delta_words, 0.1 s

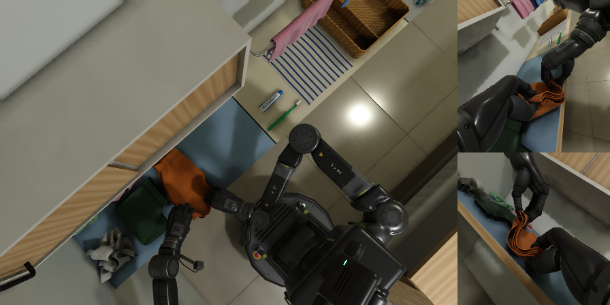R -69 1147 -37, -53 82 21, -76 -57 31, 0, tips 17 41 123, 21 56 125, 5 51 126, -13 48 122, -28 50 110. L -139 1096 -88, 7 96 26, -25 27 -93, 0, tips 17 -46 121, 22 -60 126, 4 -58 125, -13 -53 121, -28 -54 110. Base. Camera 1179, 0 99 12, 100 0 0

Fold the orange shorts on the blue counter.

R right 3 up 12 away 4 tipnear 1 tipright 1t502525487i499485494m500490495r500501500l500501500 L right 2 up 3 away 1 tipaway 0t502479489i499519493m501508496r500500501 B500500500
